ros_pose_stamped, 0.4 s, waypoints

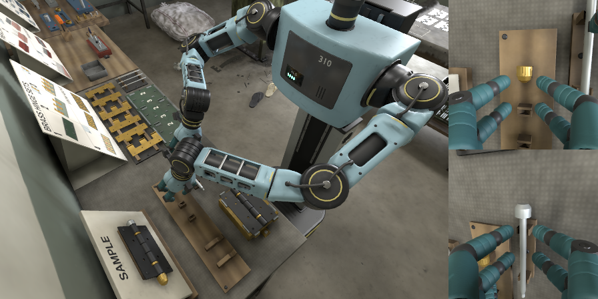R 451 -170 881, 34 1 -94, -94 -3 -34, 20, tips 19 -18 131, 19 18 131, -19 18 131, -19 -18 131. L 538 -74 878, 16 -25 -95, -99 -2 -16, 29, tips 18 22 131, 19 -23 131, -19 -22 131, -19 22 131. Base. Camera 652 316 1565, -38 -49 -79, -79 61 1
right_pose: {position: {x: 0.4507, y: -0.1704, z: 0.8809}, orientation: {x: -0.706, y: 0.687, z: -0.122, w: 0.125}}
right_gripper: {position: 0.0204}
right_thumb: {thumb_x: 0.0186, thumb_y: -0.0184, thumb_z: 0.1312}
right_index: {index_x: 0.0186, index_y: 0.0182, index_z: 0.1308}
right_middle: {middle_x: -0.0186, middle_y: 0.0184, middle_z: 0.1307}
right_ring: {ring_x: -0.0186, ring_y: -0.0184, ring_z: 0.1307}
left_pose: {position: {x: 0.5380, y: -0.0736, z: 0.8780}, orientation: {x: 0.698, y: -0.700, z: 0.147, w: 0.034}}
left_gripper: {position: 0.0286}
left_thumb: {thumb_x: 0.0183, thumb_y: 0.0222, thumb_z: 0.1307}
left_index: {index_x: 0.0186, index_y: -0.0225, index_z: 0.1312}
left_middle: {middle_x: -0.0186, middle_y: -0.0220, middle_z: 0.1308}
left_ring: {ring_x: -0.0186, ring_y: 0.0223, ring_z: 0.1307}
base: {forward: 0.0000, left: 0.0000, turn_left: 0.000}

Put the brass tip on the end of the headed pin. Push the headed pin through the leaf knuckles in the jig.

right_pose: {position: {x: 0.4596, y: -0.1708, z: 0.8550}, orientation: {x: -0.703, y: 0.690, z: -0.122, w: 0.124}}
right_gripper: {position: 0.0143}
right_thumb: {thumb_x: 0.0186, thumb_y: -0.0134, thumb_z: 0.1312}
right_index: {index_x: 0.0186, index_y: 0.0142, index_z: 0.1308}
right_middle: {middle_x: -0.0186, middle_y: 0.0144, middle_z: 0.1307}
right_ring: {ring_x: -0.0186, ring_y: -0.0144, ring_z: 0.1307}
left_pose: {position: {x: 0.5409, y: -0.0814, z: 0.8508}, orientation: {x: 0.698, y: -0.700, z: 0.147, w: 0.034}}
left_gripper: {position: 0.0225}
left_thumb: {thumb_x: 0.0183, thumb_y: 0.0182, thumb_z: 0.1307}
left_index: {index_x: 0.0186, index_y: -0.0176, index_z: 0.1312}
left_middle: {middle_x: -0.0186, middle_y: -0.0180, middle_z: 0.1308}
left_ring: {ring_x: -0.0186, ring_y: 0.0183, ring_z: 0.1307}
base: {forward: 0.0000, left: 0.0001, turn_left: 0.000}
